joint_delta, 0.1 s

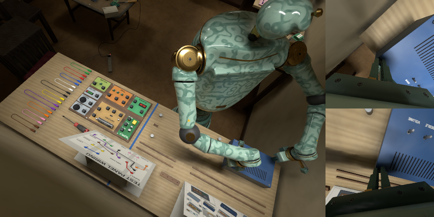R joints 56 5 -76 75 85 -108 107, 437 16 89, 0 1 -100, 12 99 1, 8. L joints 49 48 -64 93 91 -98 -109, 449 294 89, 0 0 -100, 2 -100 0, 8. Torso joints 397. Base. Camera 503 -465 1034, -42 16 -89, 17 98 10

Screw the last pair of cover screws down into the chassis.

R496499508498500493705492 L501499500498501497293492 B500500500
